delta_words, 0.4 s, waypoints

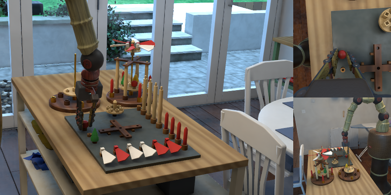R -201 713 1688, -11 97 23, 91 1 41, 29. Base. Camera 1561, 2 33 94, 100 -5 0

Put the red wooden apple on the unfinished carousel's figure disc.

R left 19 up 38 away 8 tipnear 1 cw 5 close 4 B500500500
